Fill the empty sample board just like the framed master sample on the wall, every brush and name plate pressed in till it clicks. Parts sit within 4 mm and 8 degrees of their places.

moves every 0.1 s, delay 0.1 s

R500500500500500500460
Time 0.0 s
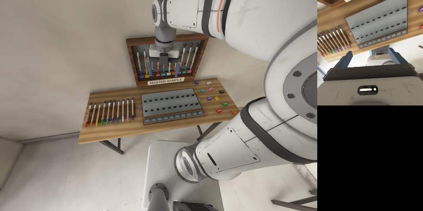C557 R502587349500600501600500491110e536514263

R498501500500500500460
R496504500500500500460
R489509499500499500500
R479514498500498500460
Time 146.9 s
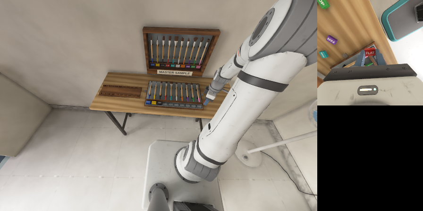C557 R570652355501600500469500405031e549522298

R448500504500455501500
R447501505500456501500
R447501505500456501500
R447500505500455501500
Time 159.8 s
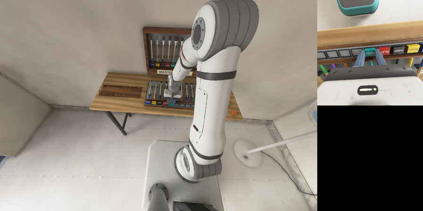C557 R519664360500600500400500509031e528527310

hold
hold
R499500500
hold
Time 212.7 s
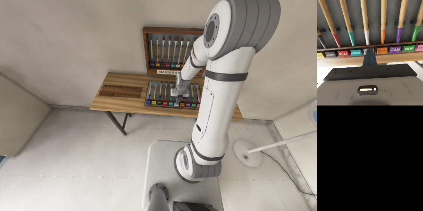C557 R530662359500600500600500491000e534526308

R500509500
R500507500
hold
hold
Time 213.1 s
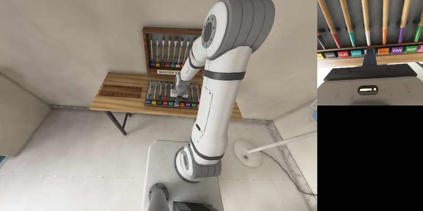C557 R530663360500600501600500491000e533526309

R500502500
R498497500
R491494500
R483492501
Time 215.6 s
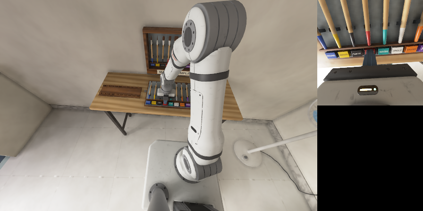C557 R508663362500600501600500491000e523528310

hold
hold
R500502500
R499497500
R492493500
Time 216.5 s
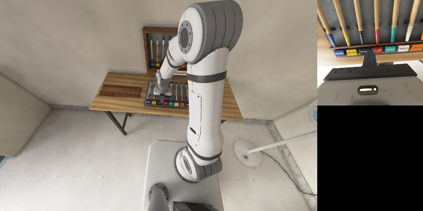C557 R499661362500600500600500491000e519528309

R492505500
R498507500
R500509500
R500507500
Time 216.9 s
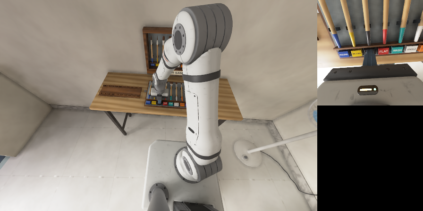C557 R498663362500600501600500491000e518529311

hold
R500506500499501500500
hold
hold
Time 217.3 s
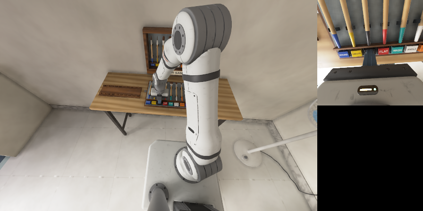C557 R498663362500600500600500491000e518529311

R500501500
R499497500
R491494501500500500500
R483492501
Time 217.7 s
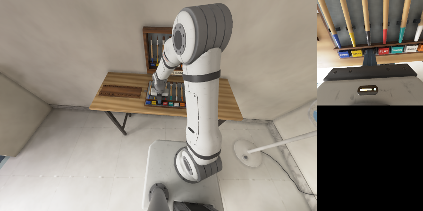C557 R495661362500600500600500491000e517529310

R477496502
R477501502
R484504501
R492505500
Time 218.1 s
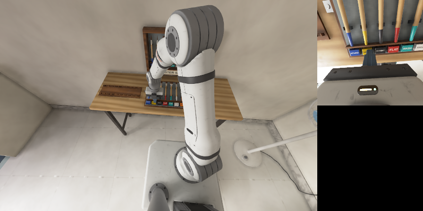C557 R488662363500600500600500491000e513530310

R498507501
R500509501
R500507500
hold
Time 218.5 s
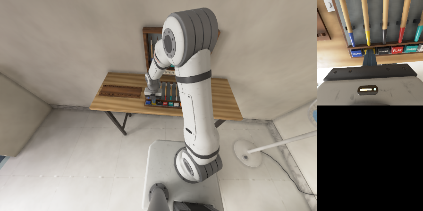C557 R487663363500600500600500491000e512531312

hold
R500501500
R498497500
R491493501
R483492501
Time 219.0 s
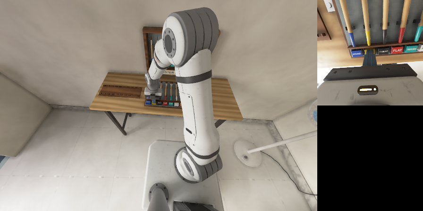C557 R486662363500600500600500491000e512531310

R477497502
R477502502
R484504501
R492504501
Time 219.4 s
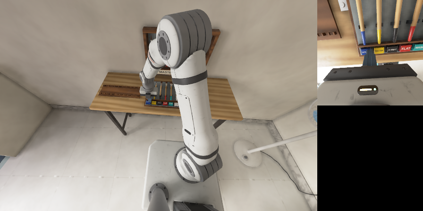C557 R478661364500600500600500491000e508532311

R498507500
R500509500
R500507500
hold
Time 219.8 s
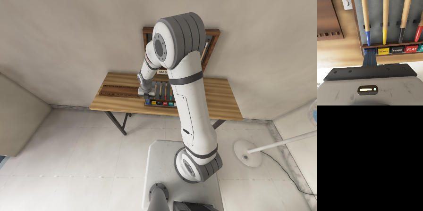C557 R476663364500600500600500491000e507533312

hold
R500497500
R500487499
R500473498
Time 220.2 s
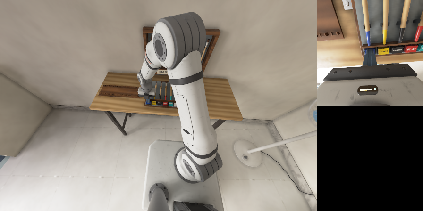C557 R477661364500600500600500491000e508532310

R500465494500500500540
R499460485500500500540
R498458474500500500540
R497458466500500500540
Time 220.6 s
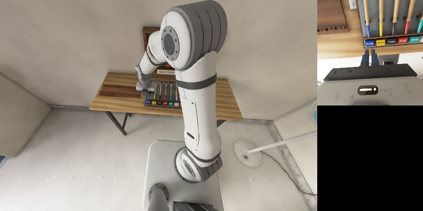C557 R476643356500600501600500491020e513525299

R496463465500500500540
R497472474499500500540
R499481484499500500540
R499491494499500500537
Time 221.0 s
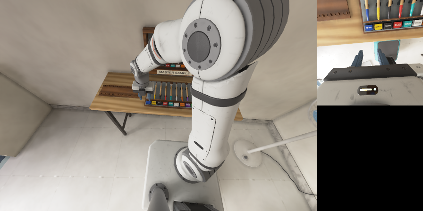C557 R475633347500600500600500491052e519519286

hold
R500500500
hold
hold
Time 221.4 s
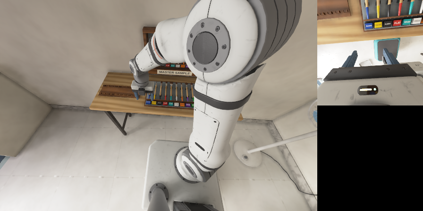C557 R475632346500600500600500491080e519519285

hold
hold
hold
hold
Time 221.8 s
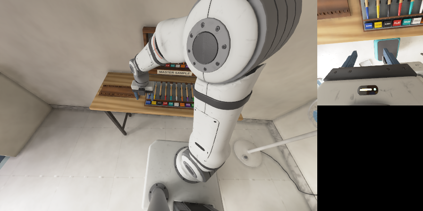C557 R475632346500600500600500491080e519519285

hold
hold
hold
hold
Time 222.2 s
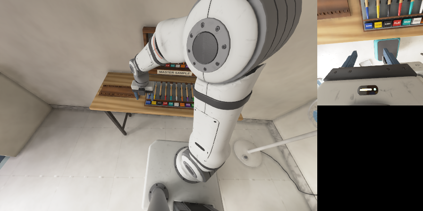C557 R475632346500600500600500491080e519519285

done
